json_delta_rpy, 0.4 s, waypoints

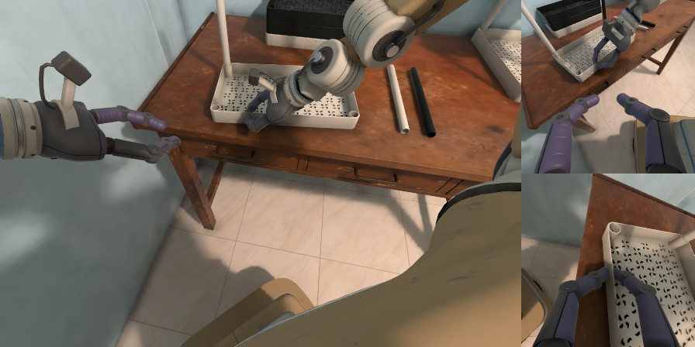R 487 -252 25, 62 32 -71, 68 -67 29, 0, tips 0 -5 145, 0 8 146. L 418 -62 137, 14 -79 -59, -99 -13 -5, 26, tips 0 21 146, 0 -21 147. Camera 116 -41 403, 48 -32 -82, -55 -83 0

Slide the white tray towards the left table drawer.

{"right": {"position": {"x": -1.3, "y": 19.4, "z": 0.5}, "rotation": {"roll": 0.1, "pitch": 0.1, "yaw": 1.6}, "thumb": {"thumb_x": 0.0, "thumb_y": -2.4, "thumb_z": 0.2}, "index": {"index_x": 0.0, "index_y": 2.1, "index_z": 0.1}}, "left": {"position": {"x": -0.1, "y": -0.1, "z": 0.0}, "index": {"index_x": 0.0, "index_y": -0.4, "index_z": 0.1}}}
